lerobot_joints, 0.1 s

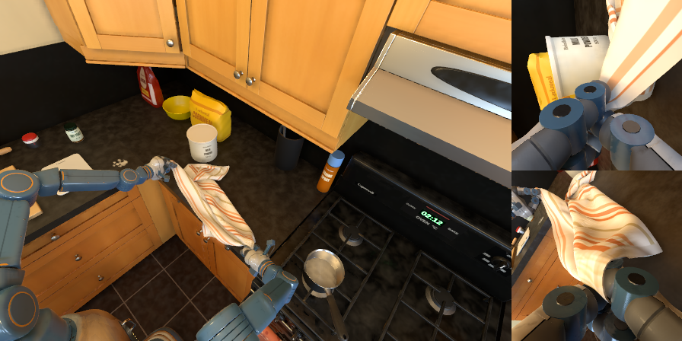R joints 3 67 -14 71 70 63 7, 618 -47 985, 19 88 -43, 54 -46 -71, 0, tips 0 4 110, 23 -1 114, -20 -4 113. L joints 65 59 50 89 -5 -23 -60, 651 472 1029, 92 15 -36, -35 -6 -93, 0, tips 0 -1 113, 23 3 113, -22 -2 116. Torso joints 270. Camera 296 -293 1870, 53 41 -74, 67 -74 8
{"right_j1.pos": 3.0, "right_j2.pos": 66.6, "right_j3.pos": -13.5, "right_j4.pos": 70.8, "right_j5.pos": 70.1, "right_j6.pos": 63.2, "right_j7.pos": 6.9, "right_grip.pos": 0, "right_thumb_x.pos": 0.0, "right_thumb_y.pos": 4.3, "right_thumb_z.pos": 110.3, "right_index_x.pos": 23.2, "right_index_y.pos": -1.0, "right_index_z.pos": 114.2, "right_middle_x.pos": -19.9, "right_middle_y.pos": -3.8, "right_middle_z.pos": 113.0, "left_j1.pos": 64.9, "left_j2.pos": 59.2, "left_j3.pos": 49.7, "left_j4.pos": 89.4, "left_j5.pos": -5.0, "left_j6.pos": -23.1, "left_j7.pos": -60.1, "left_grip.pos": 0, "left_thumb_x.pos": 0.0, "left_thumb_y.pos": -0.6, "left_thumb_z.pos": 112.7, "left_index_x.pos": 23.1, "left_index_y.pos": 2.5, "left_index_z.pos": 113.4, "left_middle_x.pos": -22.0, "left_middle_y.pos": -1.7, "left_middle_z.pos": 116.1, "t1.pos": 269.7}

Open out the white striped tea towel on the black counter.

{"right_j1.pos": 3.6, "right_j2.pos": 68.7, "right_j3.pos": -14.2, "right_j4.pos": 70.2, "right_j5.pos": 71.7, "right_j6.pos": 67.6, "right_j7.pos": 11.8, "right_grip.pos": 0, "right_thumb_x.pos": 0.0, "right_thumb_y.pos": 12.2, "right_thumb_z.pos": 102.8, "right_index_x.pos": 15.1, "right_index_y.pos": -9.9, "right_index_z.pos": 108.3, "right_middle_x.pos": -14.9, "right_middle_y.pos": -10.5, "right_middle_z.pos": 108.1, "left_j1.pos": 60.7, "left_j2.pos": 56.4, "left_j3.pos": 45.4, "left_j4.pos": 85.9, "left_j5.pos": 1.0, "left_j6.pos": -19.5, "left_j7.pos": -60.2, "left_grip.pos": 0, "left_thumb_x.pos": 0.0, "left_thumb_y.pos": -13.6, "left_thumb_z.pos": 100.7, "left_index_x.pos": 15.0, "left_index_y.pos": 9.7, "left_index_z.pos": 107.9, "left_middle_x.pos": -15.6, "left_middle_y.pos": 10.6, "left_middle_z.pos": 107.8, "t1.pos": 268.5}
